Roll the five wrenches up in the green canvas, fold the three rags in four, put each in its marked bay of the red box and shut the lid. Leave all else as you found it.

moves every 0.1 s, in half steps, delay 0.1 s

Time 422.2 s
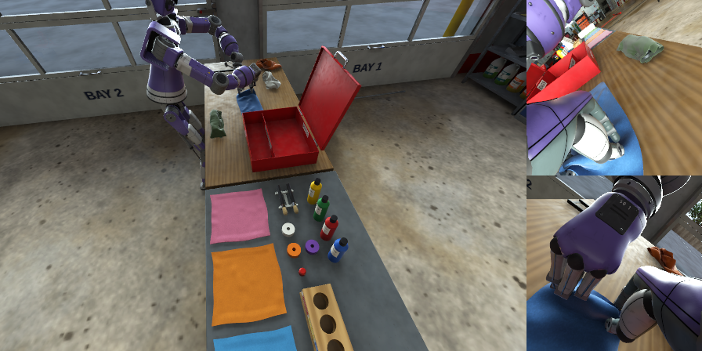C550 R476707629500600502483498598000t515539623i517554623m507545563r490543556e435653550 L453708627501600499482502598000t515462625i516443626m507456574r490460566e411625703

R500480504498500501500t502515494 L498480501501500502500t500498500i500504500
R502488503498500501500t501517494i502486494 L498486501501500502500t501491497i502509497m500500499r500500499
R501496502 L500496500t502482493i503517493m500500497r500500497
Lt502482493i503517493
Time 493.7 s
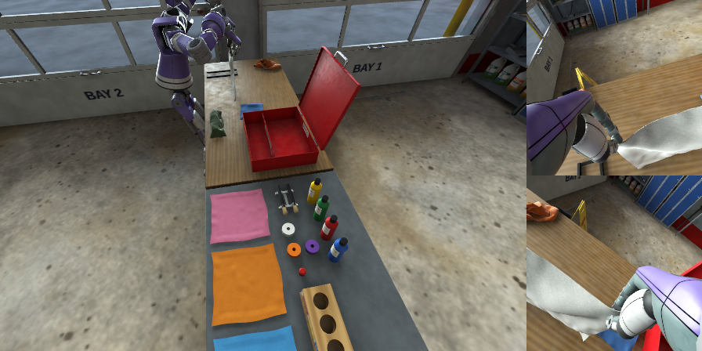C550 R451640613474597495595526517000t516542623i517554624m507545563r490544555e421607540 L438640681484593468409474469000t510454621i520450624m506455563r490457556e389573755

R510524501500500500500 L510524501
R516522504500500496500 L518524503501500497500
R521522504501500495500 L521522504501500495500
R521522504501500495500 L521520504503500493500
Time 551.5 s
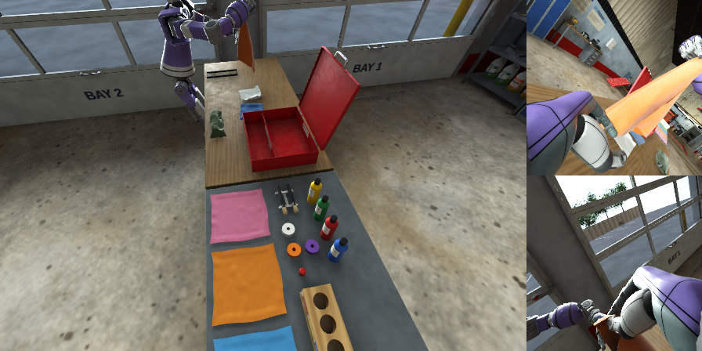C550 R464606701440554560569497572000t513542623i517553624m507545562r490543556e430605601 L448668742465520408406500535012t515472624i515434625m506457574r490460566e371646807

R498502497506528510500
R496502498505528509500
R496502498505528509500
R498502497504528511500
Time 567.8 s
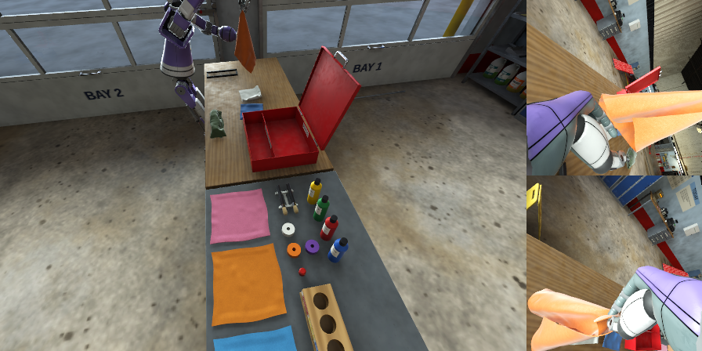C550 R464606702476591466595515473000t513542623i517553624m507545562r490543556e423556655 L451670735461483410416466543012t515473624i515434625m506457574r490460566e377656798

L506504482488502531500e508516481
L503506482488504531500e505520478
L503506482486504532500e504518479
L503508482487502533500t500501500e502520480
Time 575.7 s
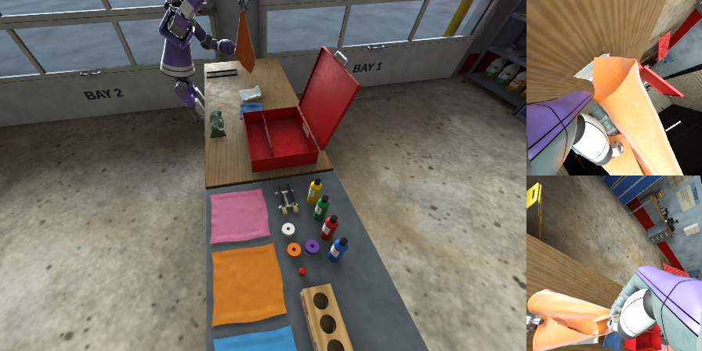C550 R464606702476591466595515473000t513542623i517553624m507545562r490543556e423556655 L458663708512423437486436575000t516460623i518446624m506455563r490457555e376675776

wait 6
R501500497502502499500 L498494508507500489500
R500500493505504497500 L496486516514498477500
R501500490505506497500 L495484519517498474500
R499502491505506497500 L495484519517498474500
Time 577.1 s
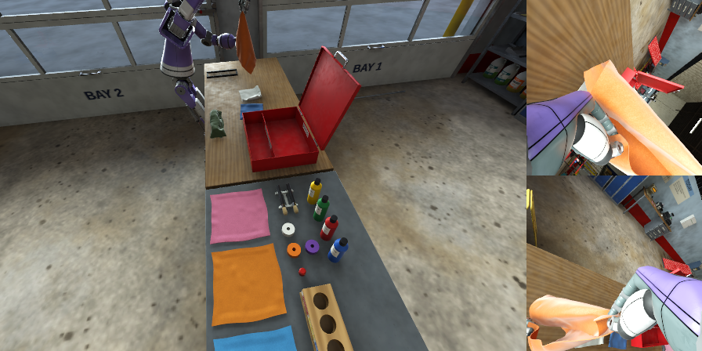C550 R464607699479594474594513468000t513542623i517553624m507545562r490543556e423555650 L456658714492438422464429560000t516460623i518446624m506455563r490457555e376670783

R499500491505506497500 L495482519518498473500
R500500493505506497500 L495482519517498474500
R502500492505506497500 L494482518517498474500
R501502490505506497500 L494482518517498474500
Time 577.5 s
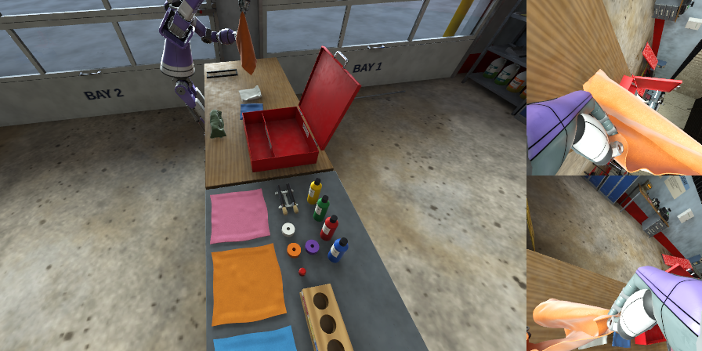C550 R465607698480596479593512464000t513542623i517553624m507545562r490543556e422555647 L454655717482451415449431550000t516460623i518446624m506455563r490457555e376667788

R499502491505506497500 L494482518517498474500
R500502493505504497500 L494482518517498474500
R500500493506504494500 L492482519518498475500
R499502491506506494500 L494480518518498475500
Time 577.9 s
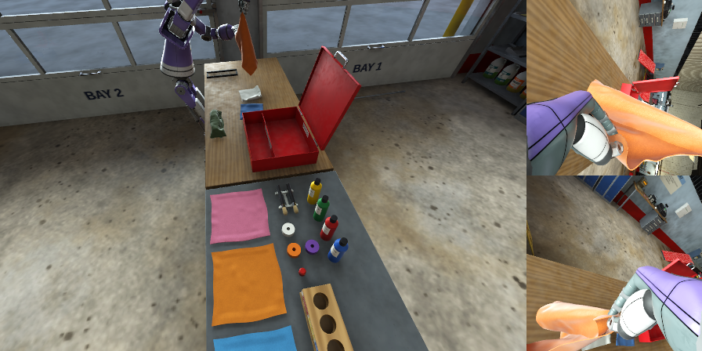C550 R465608696482597483592511461000t513542623i517553624m507545562r490543556e422555644 L453651721475468409434436540000t516460623i518446624m506455563r490457555e375663792

R499506487506506494500 L495474515517500474500e502474522
R500510484506506494500 L498468513518502475500
R500512484508508493500 L500466512518504475500
R500514484508508493500 L498466513516504476500
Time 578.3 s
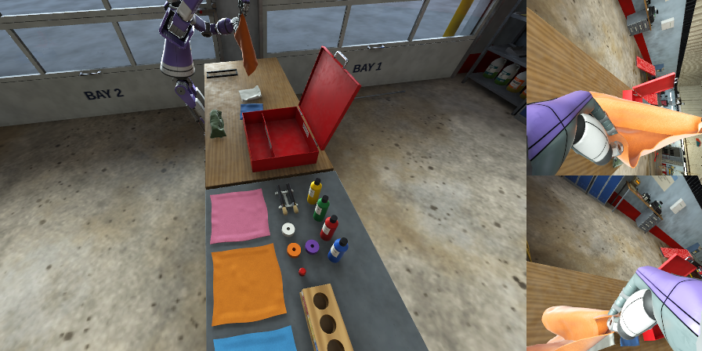C550 R465609693486598489590508457000t513542623i517553624m507545562r490543556e421554640 L451646724470486405423445532000t516460623i518446624m506455563r490457555e375658797

R500514484506506491500 L498464513516502476500
R499514482505508492500 L498466513519502477500
R499514482506508494500 L498466513519502477500
R500514484508506493500 L498464513518502475500
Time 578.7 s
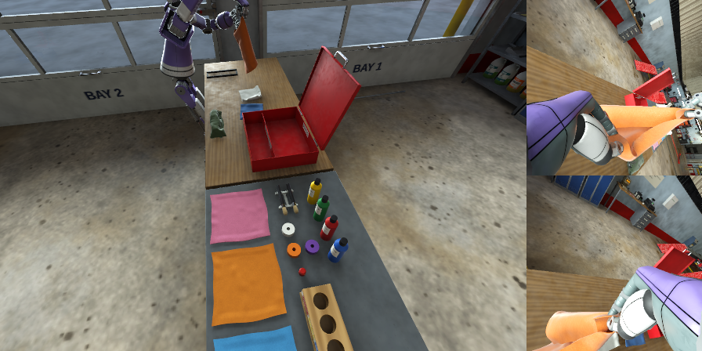C550 R465612690491599495588505452000t513542623i517553624m507545562r490543556e421555634 L451639727468505406414456527000t516460623i518446624m506455563r490457555e377653800

R500514484506506491500 L497464511518504475500
R499512482506508491500 L497464511518504475500
R499514482508508493500 L497466511516502476500
R500514484508506493500 L497466511516502476500
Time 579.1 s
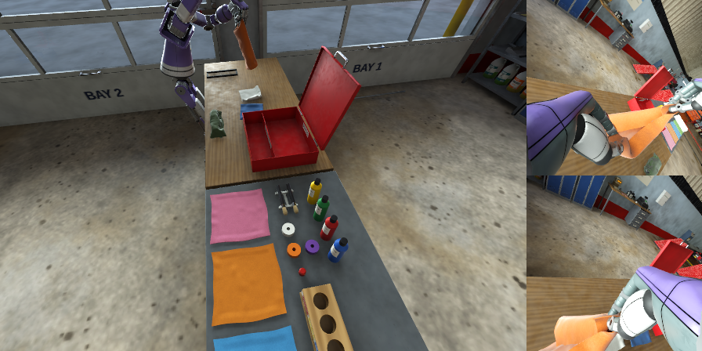C550 R465615686497600501585503448000t513542623i517553624m507545562r490543556e420556629 L450632730468524408408469524000t516460623i518446624m506455563r490457555e379647803

R500514484505506492500e504514476 L497466511519502477500
R500512484505508492500e507518473 L496464512519502477500
R499514482508508493500 L496466512518504475500
R498512485508506493500 L497466511516504476500
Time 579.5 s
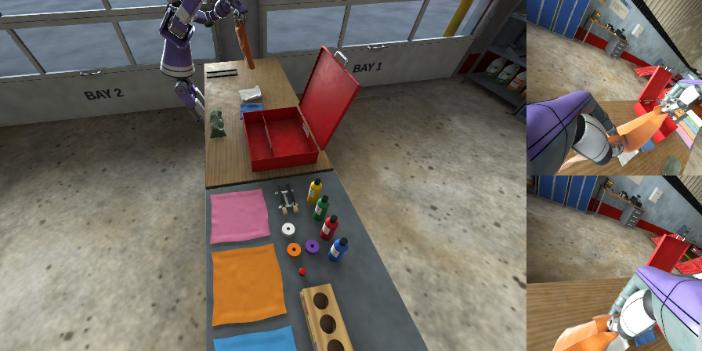C550 R465619683503600506583501444000t513542623i517553624m507545562r490543556e421559624 L450625732473542413404483522000t516460623i518446624m506455563r490457555e380642805

R499508491504504495500 L499480505509502488500
hold
hold
hold
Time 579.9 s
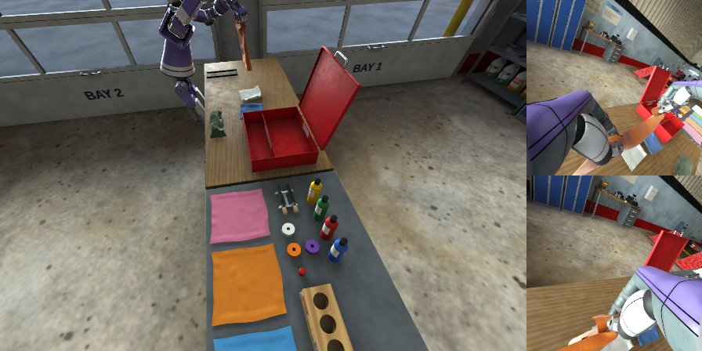C550 R465620681506599509581500442000t513542623i517553624m507545562r490543556e421560620 L450622734476550417403490522000t516460623i518446624m506455563r490457555e382639806

R497512502502498499500 L503492493506512499500
R494524506503494498500 L507484484511524496500
R494528506505494497500 L510480482513526494500
R492528507507494496500 L509482483514526496500
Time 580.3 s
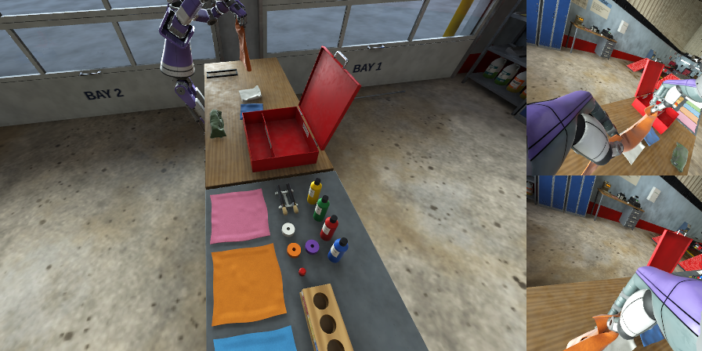C550 R464623682506599510582500443000t513542623i517553624m507545562r490543556e421561620 L450620732469553421405490530000t516460623i518446624m506455563r490457555e387637804

R491528508507492496500 L507480484514528496500
R494528509505492497500 L507480484514528496500
R492528507505494497500 L509482483514528496500
R492530507505494497500 L509482483514528496500
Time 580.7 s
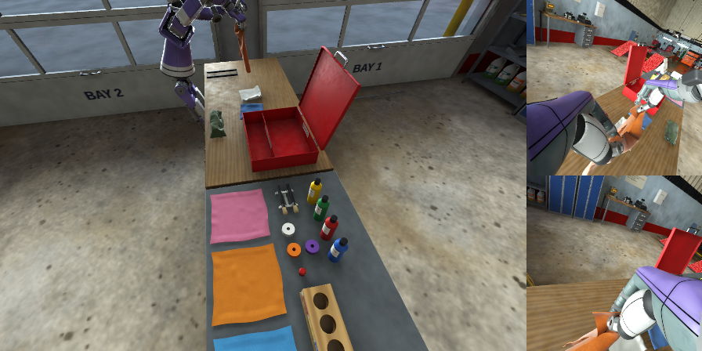C550 R463630684508599515586501448000t513542623i517553624m507545562r490543556e423563618 L452616729454563437414488550000t516460623i518446624m506455563r490457555e399631798

R492528507505494497500 L508482481514528496500
R494528509507494496500e506510499 L506480482514528496500
R492530507507494496500e506510499 L506482482514528496500
R492528507505492497500e506510499 L508482481514528496500
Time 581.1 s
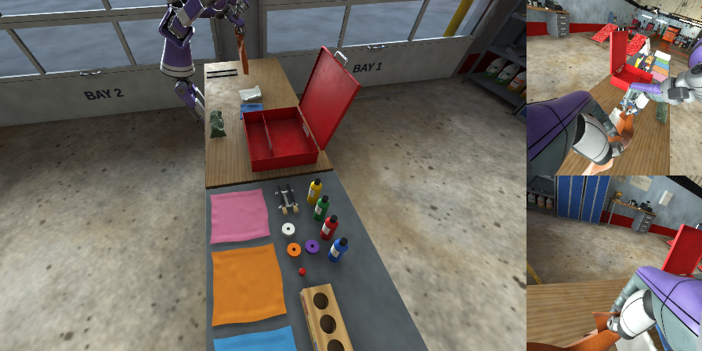C550 R461636686510597520588500452000t513542623i517553624m507545562r490543556e424566617 L453612726444570455427484566000t516460623i518446624m506455563r490457555e409623790

R492528507505492497500 L508482481514526496500e530450465
R492530507507494496500 L506482482513526494500e525446471
R494528509507494496500 L504482484513528494500e523444468
R494524509505494497500 L503480482513526494500e519444465
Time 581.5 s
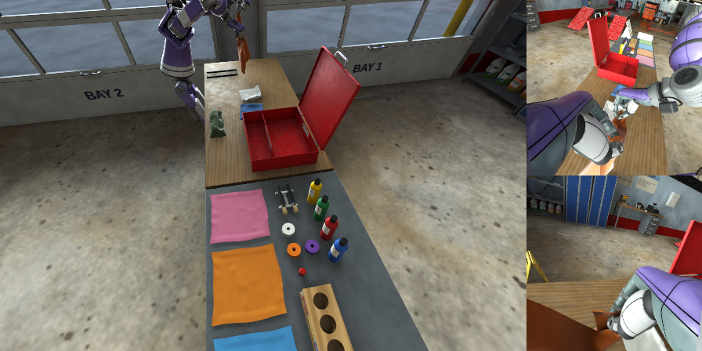C550 R460642687512596524590500456000t513542623i517553624m507545562r490543556e426569617 L454609723439575472439479577000t516460623i518446624m506455563r490457555e416613782

R495516503 L503492489508514498500e510468478
Le503488493
L501500502
hold
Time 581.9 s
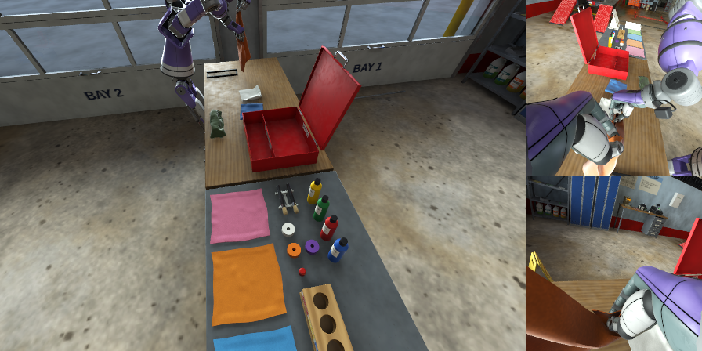C550 R459645689512596526591500459000t513542623i517553624m507545562r490543556e427571617 L454607721438577485449475583000t516460623i518446624m506455563r490457555e418605777

hold
Rt504511496i502489496m500500502r500500502
Rt503501499i500498499m500498504r500499505
Rt502492501i498507501m499498511r500499505
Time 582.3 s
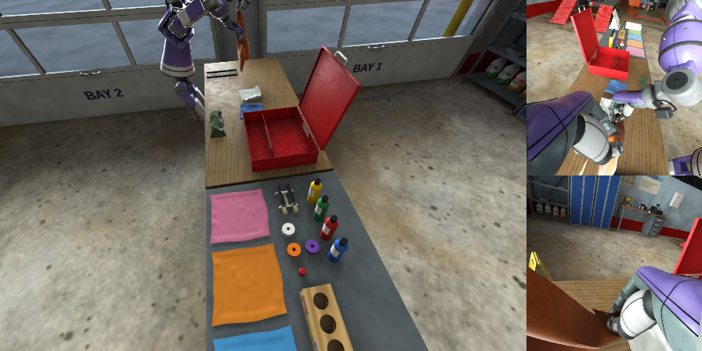C550 R459645689512596526591500459000t513541623i517553624m507545564r490543557e428571617 L455606721438577485449476582000t516460623i518446624m506455563r490457555e419605777

Rt502490501i498509501r500498507
Rt502491501i498509501r500499505
Rt500496501i499504501r500499504
Rt500496500i499505500
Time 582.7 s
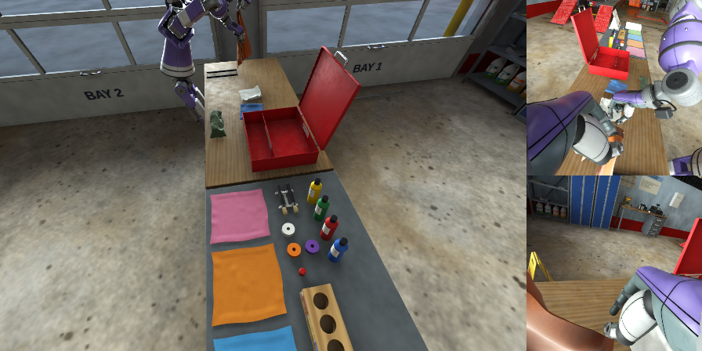C550 R459645689512596526591500459006t515531624i515562625m506543574r490541565e428571617 L455607721438577485449476582000t516459623i518446624m506455563r490457555e419605777

Rt500497500i500503500
hold
R502500499502498499500i500502500
R501496490508492498500
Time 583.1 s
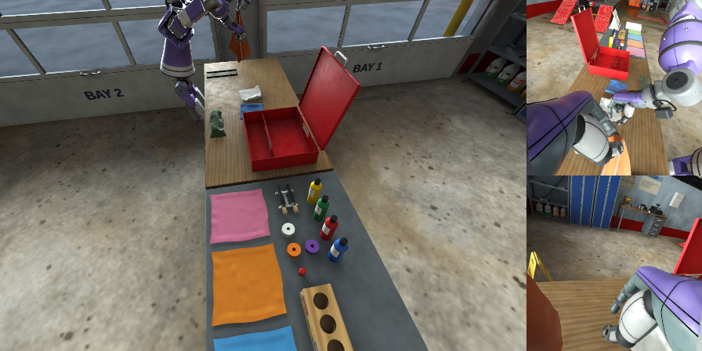C550 R459645689512596527591500459010t515528624i515565625m506543574r490540566e428571617 L455607721438577485449476582000t516459623i518446624m506455563r490457555e419605777

R499492479514486496500t500499500
R500490472516484495500i500501500
R500490472516484492500t500498500i500502500
R500490477516482492500
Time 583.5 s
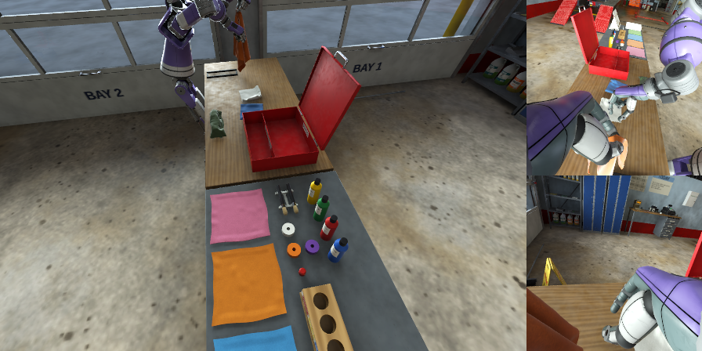C550 R459643685512592537595500468012t515528624i516566625m506543574r490540566e423575606 L455606721438577485449476582000t516459623i518446624m506455563r490457555e419605777

R500490477517482494500
R500502481520480498500e458562430
R501516486522476501500e458572434
R502524487523474503500e457572444
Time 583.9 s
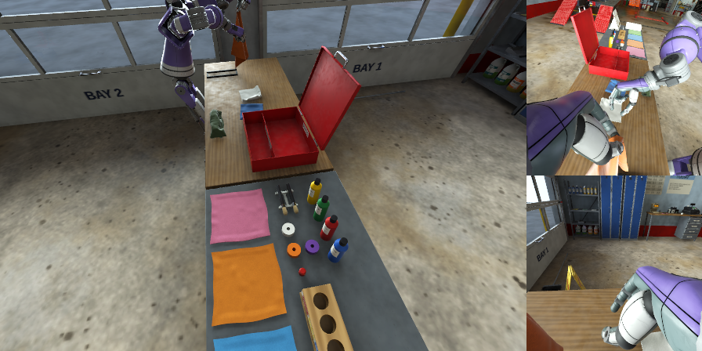C550 R459642681508586551599501483014t515526624i516567625m506543574r490540566e415585590 L455607721438577485449476582000t516460623i518446624m506455563r490457555e418605777

R502524487523474503500e456566454
R500522488522474501500
R498524489522476501500
R500524488523476503500e469538479
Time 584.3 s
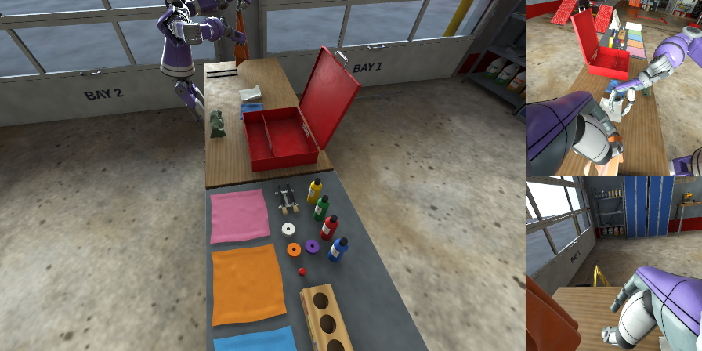C550 R458647679496577563600503502014t515526624i516567625m506543574r490540566e406599579 L455606721438577485449476582000t516459623i518446624m506455563r490457555e418605777

R500522488523474503500e474534483
R501522490522476501500e485524490
R502520492519478500500e496518498
R500520493517480501500e499520498
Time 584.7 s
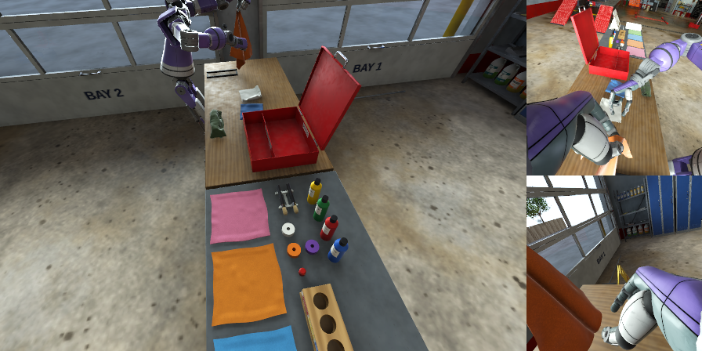C550 R458651677482565573598504521014t515526624i516567625m506543574r490540566e400606576 L455606721438577485449476582000t516459623i518446624m506455563r490457555e418605777

R500516493516482500500
R500518493516480500500
R502520496516478504500
R504524500517476509500i499500500
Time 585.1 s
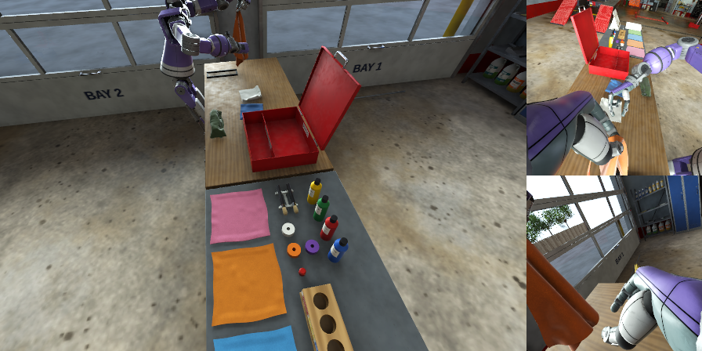C550 R458655676471556577594501535014t515526624i516567625m506543574r490540566e401611576 L455606721438577485449476582000t516459623i518446624m506455563r490457555e419605777

R504528502518474510500t500503500i500497500e526540517
R504528502516476511500t500500501i499500500e530546522
R503530501516476511500e532544525
R501530502516474511500t500499500i500501500e534546529
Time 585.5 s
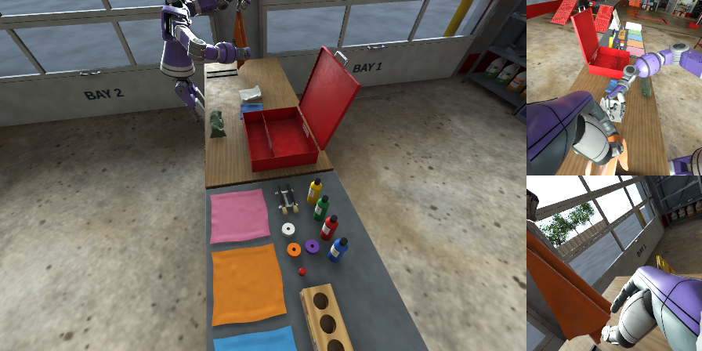C550 R458661676450542576584502554013t515527625i515566625m506543574r490540566e407619580 L455606721438577485449476582000t516459623i518446624m506455563r490457555e418605777

R504530502516474511500e532548534
R504532502516474511500e533550539
R504530502516476511500e530550542
R502532503514476512500e531554547
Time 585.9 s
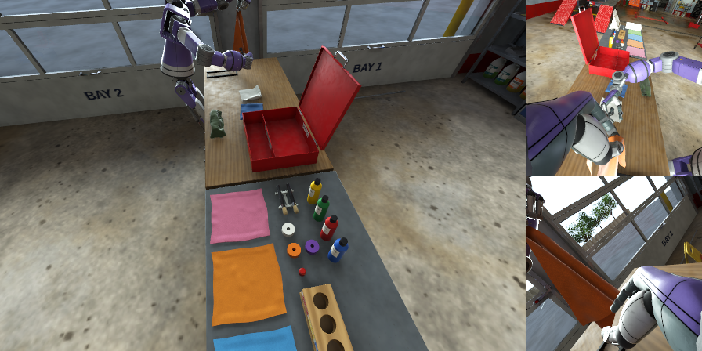C550 R458667676433527569572501570013t515527624i515567625m506543574r490540566e414629587 L455607721438577485449476582000t516459623i518446624m506455563r490457555e418605777

R501518502511482507500e521536534
R498510501e509516515
hold
hold
